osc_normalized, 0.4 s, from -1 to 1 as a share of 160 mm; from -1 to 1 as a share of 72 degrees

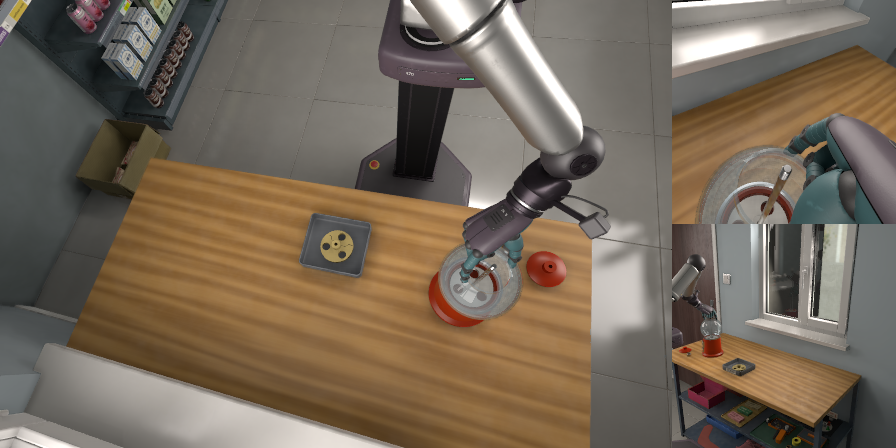R 551 175 277, 34 19 -92, 49 -87 0, 49, tips 16 4 125, 15 91 126, 6 45 63, -10 43 56, -22 42 51. Base. Camera 735 27 939, -31 -20 -93, -23 96 -14

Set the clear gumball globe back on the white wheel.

[-0.002, -0.002, -0.017, 0.000, 0.000, 0.000, 0.00, -0.009, -0.188, 0.015, -0.012, 0.188, 0.010, 0.000, 0.000, 0.000, 0.000, 0.000, 0.000, 0.000, 0.000, 0.000, 0.000, 0.000, 0.000]
